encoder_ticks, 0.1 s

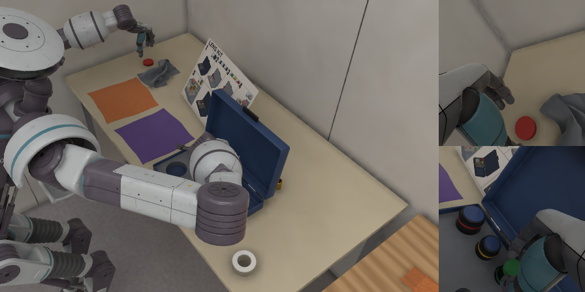R joints -34 114 39 131 41 -39 63, 599 -247 71, 4 -1 -100, 91 42 3, 26, tips 22 35 153, 30 81 154, 6 82 154. L joints 71 61 -34 94 41 -78 50, 797 544 108, 0 1 -100, -87 -50 0, 76, tips 21 -10 153, 30 -106 155, 6 -106 154. Torso joints 419. Base. Camera -86 -1047 1263, 46 53 -72, 77 -64 2
1662,3340,2487,3537,2516,1609,2763,26,22,35,153,30,81,154,6,82,154,2851,2739,1657,3114,2509,1165,2615,76,21,-10,153,30,-106,155,6,-106,154,419,0,0,2048

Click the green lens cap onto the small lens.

1658,3341,2490,3539,2505,1604,2769,11,23,51,149,30,72,152,6,76,152,2851,2739,1656,3114,2509,1165,2615,77,22,-10,153,30,-107,155,6,-107,154,419,0,0,2048
